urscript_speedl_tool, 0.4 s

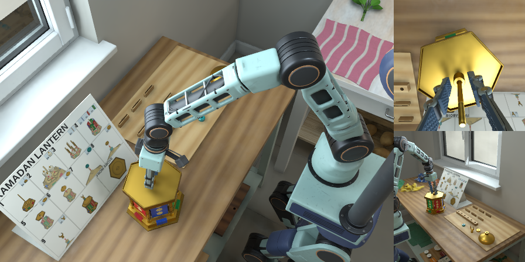R -123 1061 602, -14 99 3, -22 0 -98, 36. Base. Camera 1242, 1 81 59, 100 -1 0

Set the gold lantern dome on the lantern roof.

speedl(in_tool([0.093, -0.017, -0.060, 0.00, 0.00, 0.00]), a=5)
rq_move(188)
set_base([0.000, 0.000, 0.000])
